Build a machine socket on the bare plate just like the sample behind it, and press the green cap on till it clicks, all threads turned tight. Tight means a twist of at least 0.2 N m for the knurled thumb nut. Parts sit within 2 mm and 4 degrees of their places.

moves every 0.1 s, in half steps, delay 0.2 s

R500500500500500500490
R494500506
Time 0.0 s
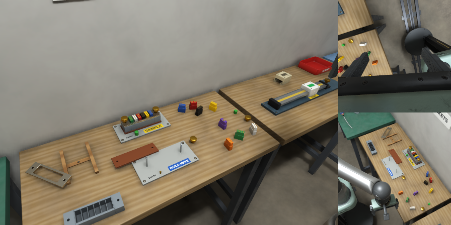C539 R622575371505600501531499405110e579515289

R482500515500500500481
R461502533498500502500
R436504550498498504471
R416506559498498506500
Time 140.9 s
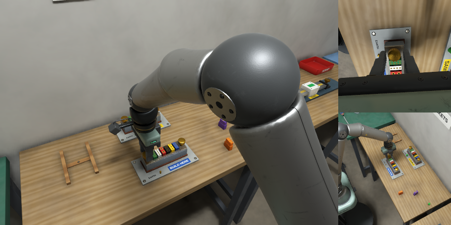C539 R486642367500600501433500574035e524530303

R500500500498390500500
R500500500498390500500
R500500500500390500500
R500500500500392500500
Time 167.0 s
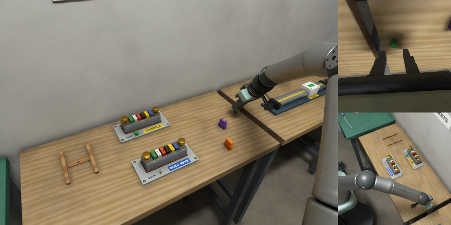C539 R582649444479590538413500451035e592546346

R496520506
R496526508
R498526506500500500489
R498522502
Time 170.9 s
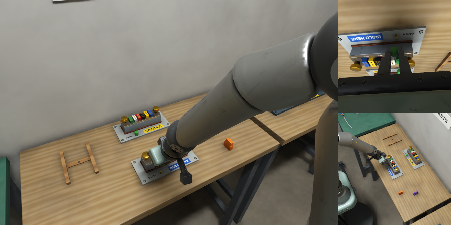C539 R498645361479590538413500451015e544520296

R500512500
R502504500
hold
hold
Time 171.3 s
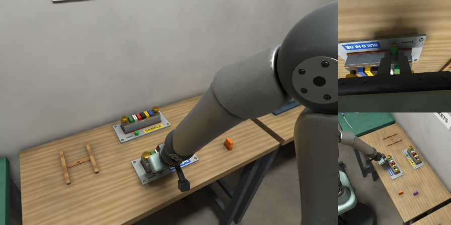C539 R498649360479590538413500451015e540521297

R498500500
R498504502
R498506502502500500500
R498508500
R498508498
R500510500
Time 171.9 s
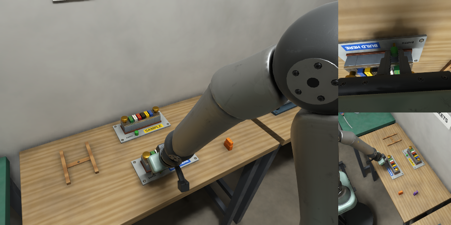C539 R497650361478590539413500451015e538522297

R500510500
R500510500
R500512500
hold
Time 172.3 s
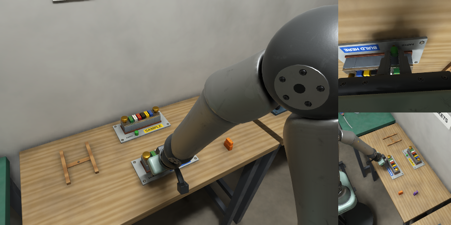C539 R498651361478589539413500451015e535523297

hold
R500506500
R500512498
R500512498
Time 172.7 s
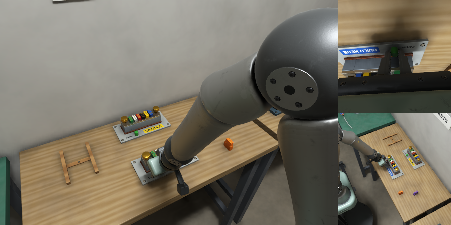C539 R498653361479590539413500451015e534524297

R500514498
R500516498
hold
hold
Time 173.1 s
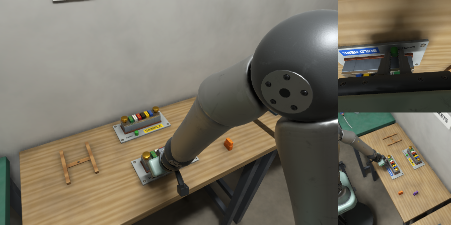C539 R498653361478589540413500451015e533524297

R500518498
R500520498
R500522498
R498522498
hold
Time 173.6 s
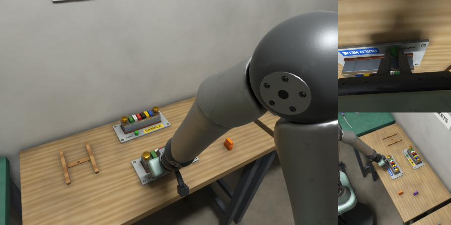C539 R498654361478589540413500451015e533524297

hold
hold
R500508498
R500500498
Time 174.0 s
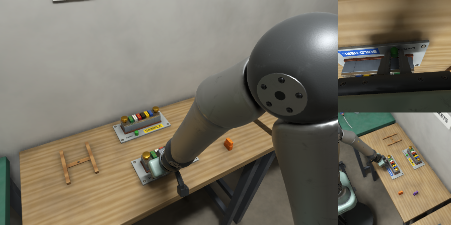C539 R498654361478589540413500452015e533524297

R500498498
hold
hold
R500496498500500500510
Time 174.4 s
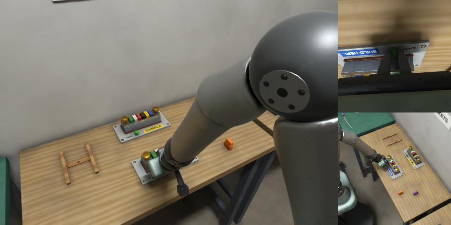C539 R498654361478589539413500451015e534524297

hold
hold
hold
R500502500
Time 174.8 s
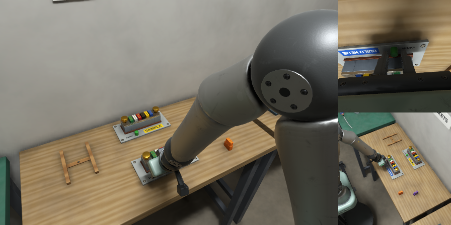C539 R498653361478589539413500451025e534524297

hold
hold
R500486500
R498468500
R496444504
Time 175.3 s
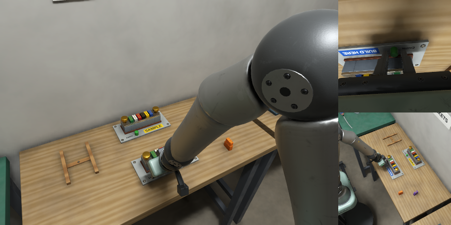C539 R498652361478589539413500451025e535523297

R494426508500500500517
R492414510
R490412512500500500538
R490422512
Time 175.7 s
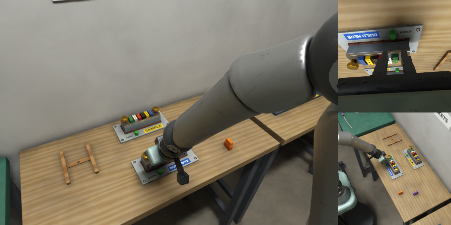C539 R496634362478589539413500451056e550518293

R492438510500500500505
R494456506
R496474504
R498488502
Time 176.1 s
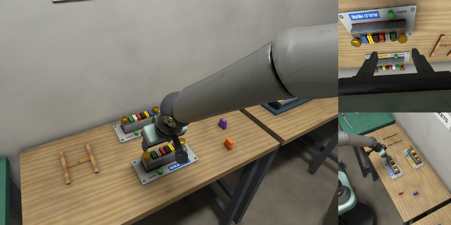C539 R494622364478589539413500451070e558515289

hold
hold
hold
hold
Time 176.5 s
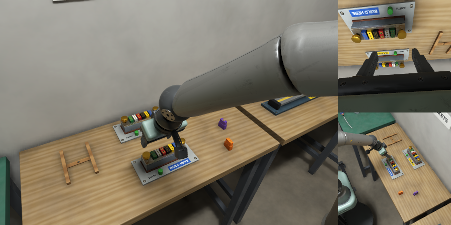C539 R494621364478589539413500451070e558515289

hold
hold
hold
hold
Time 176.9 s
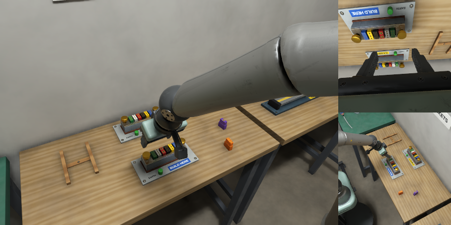C539 R494621364478589539413500451070e558515289

hold
hold
hold
hold
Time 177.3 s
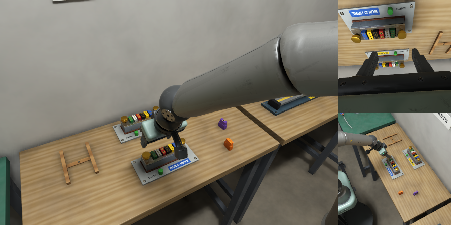C539 R494621364478589539413500451070e558515289

done
